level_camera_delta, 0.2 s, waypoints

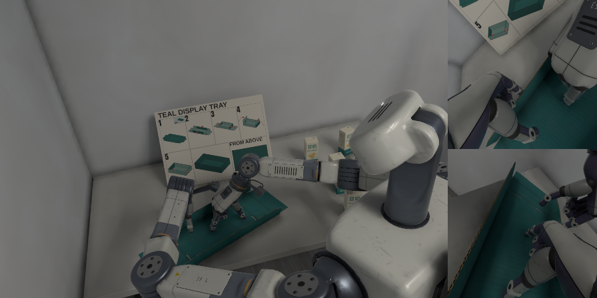R -94 976 989, -2 100 1, -91 -1 -41, 74, tips 15 -14 122, 15 105 124, 6 44 74, -10 40 66, -21 39 60. L -220 932 967, -2 99 -11, 26 -10 -96, 45, tips 16 -4 124, 16 -84 128, 6 -44 75, -10 -40 66, -21 -39 59. Base. Camera 987, -6 56 83, 99 11 0

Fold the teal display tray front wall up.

R504522500499499498485t500516504i503486503m500500500r500499500l500500500 L476494518501503500501t500501500i500498499m500500500r500500499l500500500 B500500500
